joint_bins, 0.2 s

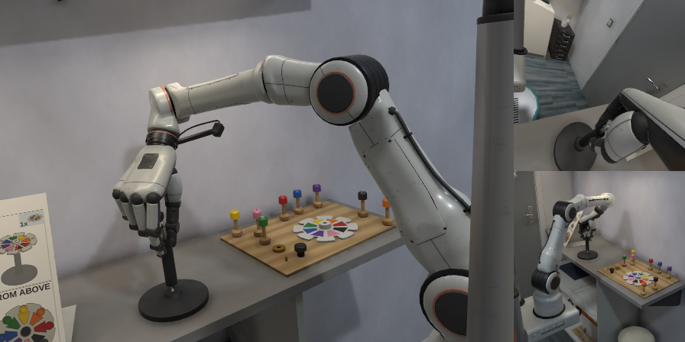R joints -21 24 74 -4 116 -149, 510 302 133, 0 0 -100, -64 77 0, 8, tips 22 47 176, 22 88 178, 9 64 89, -14 61 79, -31 59 72. Torso joints 375. Base. Camera -257 548 469, 82 -51 -26, -55 -83 -10

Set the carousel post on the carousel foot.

128 128 129 129 127 128 0 128 128 128 128 128 128 128 128 128 128 128 128 128 128 128 128 128 128 128
